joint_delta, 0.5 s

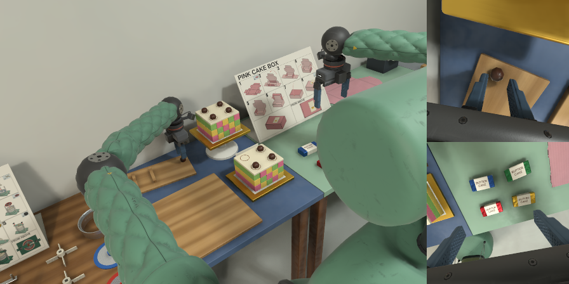R joints 100 61 -97 99 -85 91 -149, 794 -425 1023, 0 0 -100, 11 -99 0, 110. L joints 87 17 -101 53 95 -78 -43, 1024 97 830, 0 0 -100, -98 -19 0, 32. Torso joints 632. Camera -81 269 1642, 79 -22 -58, -35 -93 -12

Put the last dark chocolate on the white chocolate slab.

L489490487483505517494500
